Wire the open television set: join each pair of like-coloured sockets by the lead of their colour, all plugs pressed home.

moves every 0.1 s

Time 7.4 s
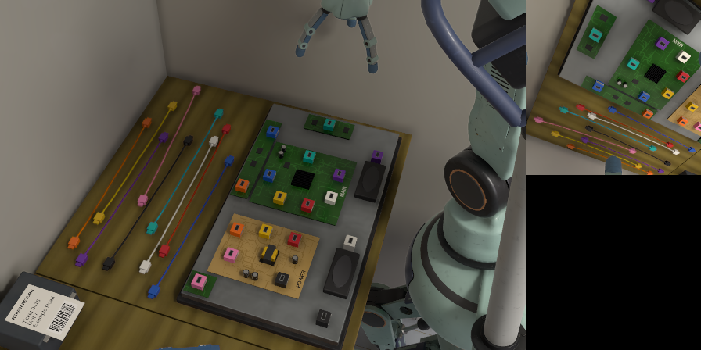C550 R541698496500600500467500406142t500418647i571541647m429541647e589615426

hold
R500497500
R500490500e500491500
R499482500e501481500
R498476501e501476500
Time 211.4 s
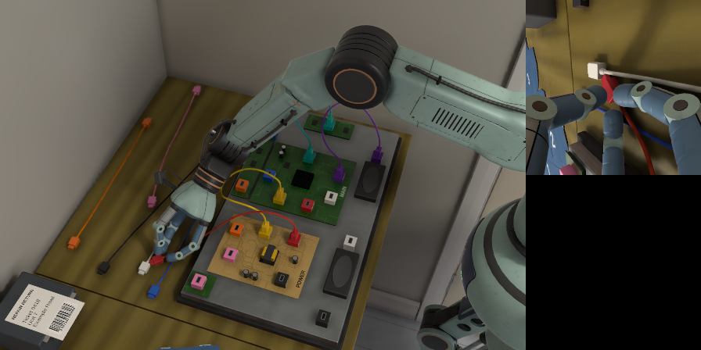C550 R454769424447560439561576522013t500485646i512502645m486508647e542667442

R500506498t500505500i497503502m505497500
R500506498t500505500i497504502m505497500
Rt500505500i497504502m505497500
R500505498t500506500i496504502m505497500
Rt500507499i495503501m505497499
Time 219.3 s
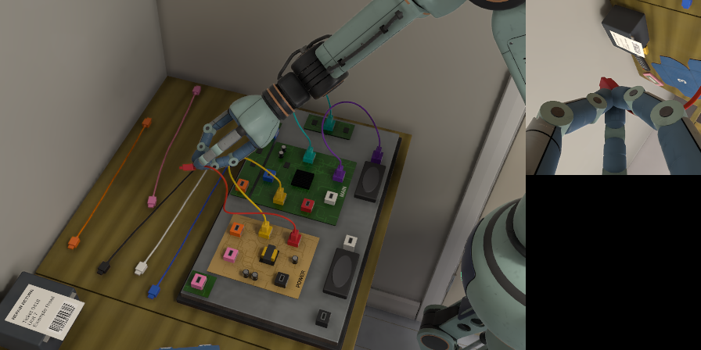C550 R478708431420550466546514412000t500493648i507501648m496504648e581611430

R528501507481522491500
R528501508481522491500
R529502508481522491500
R529503508481522492500
R529504508481523492500
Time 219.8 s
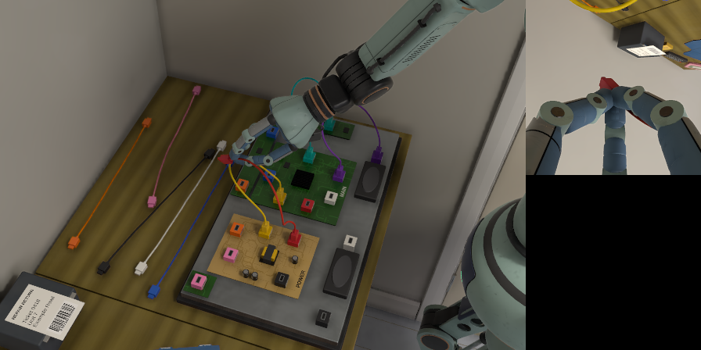C550 R494709436417553482505474403000t500493648i507501648m496504648e592605426

R529505508481523493500
R528505508481523494500
R528506509481523494500
R526506509481524495500
R523506510482524496500
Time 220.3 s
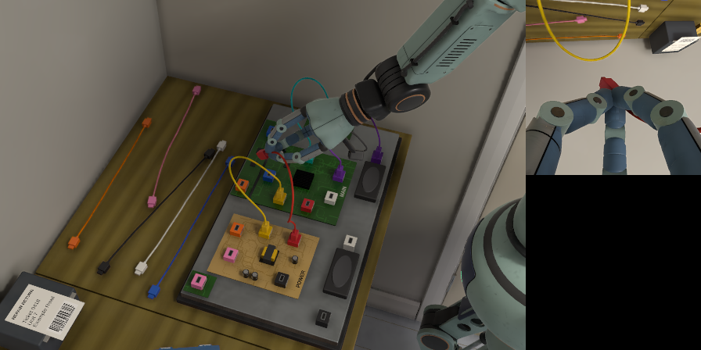C550 R509712441419559498461444427000t500493648i507501648m496504648e601601423

R517503513482524497500
R510500516482525499500
R506503516482525500500
R506510513481524499500
R507520509481523496500
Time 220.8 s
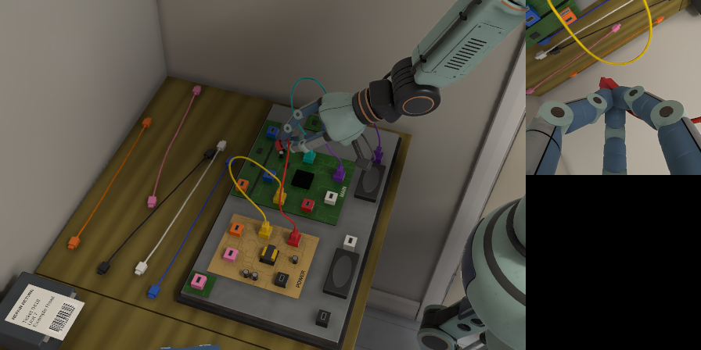C550 R515715449423563513436427475000t500493648i507501648m496504648e603600422

R509529504480523495500
R512536500480523494500
R514539497481522492500
R516539495482523492500
R517538495483522492500
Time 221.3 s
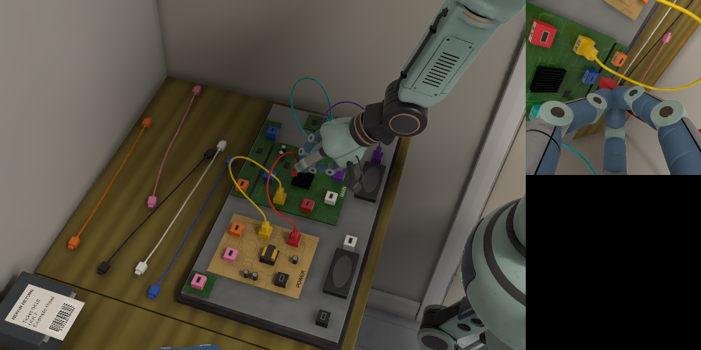C550 R523735449439577517429437532000t500493648i507501648m496504648e591605426

R516534495487516492500
R514528495492510493500
R508516497496505496500
R503506499
hold
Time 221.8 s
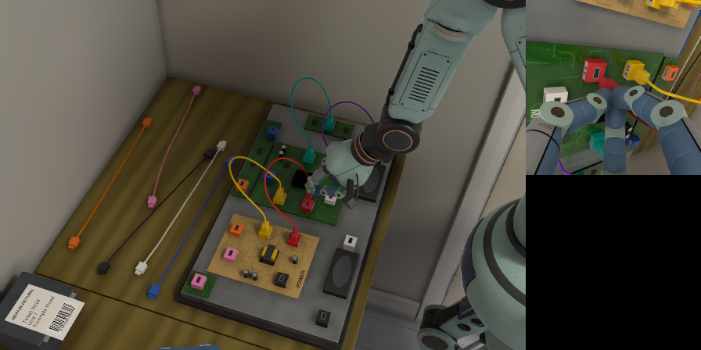C550 R529747447450585516431450552000t500493648i507501648m496504648e582610429

hold
hold
hold
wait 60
R499504500501497501500
R499509500501495502500
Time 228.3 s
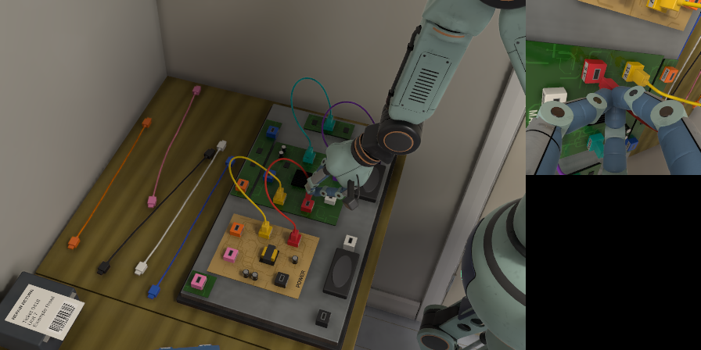C550 R528748447449585515431449550000t500493648i507501648m496504648e582610429

R499509500500496501500
R500506499
R500503499
hold
hold
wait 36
